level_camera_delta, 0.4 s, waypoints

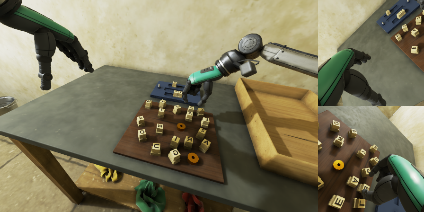R 144 244 379, 0 100 4, -96 -1 28, 20, tips 16 22 124, 16 71 125, 7 43 74, -10 40 66, -22 39 60. L -208 130 288, 0 100 -1, -32 -1 -95, 96, tips 15 12 123, 21 -106 124, 4 -106 125, -13 -107 122, -28 -104 102. Base. Head -10 14. Camera 325, 4 59 81, 100 -7 0

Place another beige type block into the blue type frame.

R507501442498424499501t500500500i500500500m500500500r500500500l500500500 L500499500500500500500 B500500500
